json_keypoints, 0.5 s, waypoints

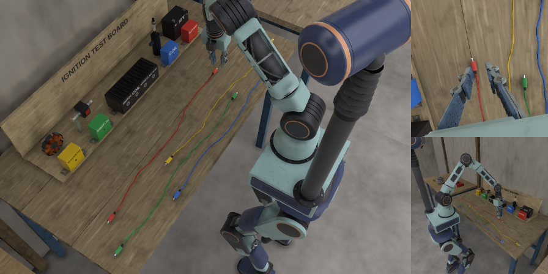R 458 -255 902, 1 -18 -98, -100 -9 0, 30. Base. Camera -104 743 2078, 29 -47 -83, -85 -53 0
{"arm": {"points": [456.3, -232.5, 1020.2, 482.5, -252.4, 902.2, 433.1, -256.8, 902.4]}, "base": [0.0, 0.0, 0.000]}

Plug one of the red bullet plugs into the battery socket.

{"arm": {"points": [474.3, -227.6, 1002.1, 499.2, -252.1, 884.7, 449.6, -251.4, 884.5]}, "base": [-0.2, -0.1, 0.000]}
